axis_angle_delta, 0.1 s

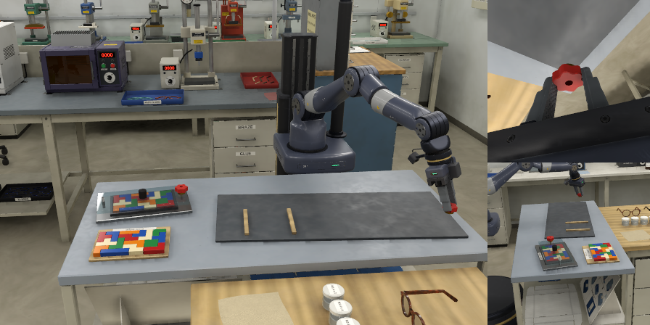R 751 238 83, 25 25 -94, -71 70 0, 34. Base. Camera 1916 -459 716, -92 10 -38, 11 99 0

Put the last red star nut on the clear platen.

position: -1.5 -3.9 0.9; rotation: 0.01 0.00 1.00 15.4; gripper: 2.8
base: 0.0 0.0 0.0
